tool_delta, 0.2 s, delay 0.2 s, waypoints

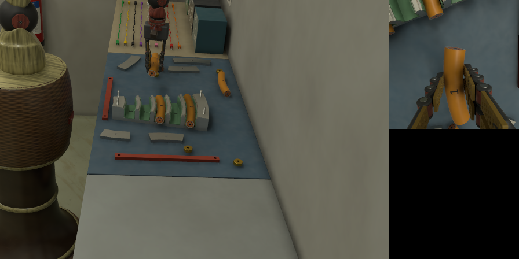R -82 819 1824, 0 100 0, -100 0 3, 31. Base. Camera 935, 5 51 86, 100 -10 0

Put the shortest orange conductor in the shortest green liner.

R601522480500500508489 B500500500
